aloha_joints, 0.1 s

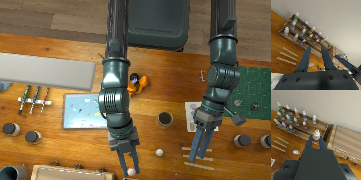R joints -5 230 230 17 -43 -21, 1078 -27 196, 71 26 -65, 34 -94 -1, 23. L joints 1 160 199 14 -32 -149, 1013 156 228, 85 -12 -52, 29 -72 63, 35. Torso joints 614. Camera 1051 -17 955, -28 -4 -96, -12 99 0
[0.019, 0.160, 0.199, 0.252, -0.562, -2.602, 0.44, -0.094, 0.230, 0.230, 0.289, -0.748, -0.375, 0.29, 0.614]

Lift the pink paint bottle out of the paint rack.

[0.016, 0.162, 0.201, 0.292, -0.608, -2.623, 0.44, -0.094, 0.229, 0.228, 0.277, -0.776, -0.468, 0.00, 0.614]
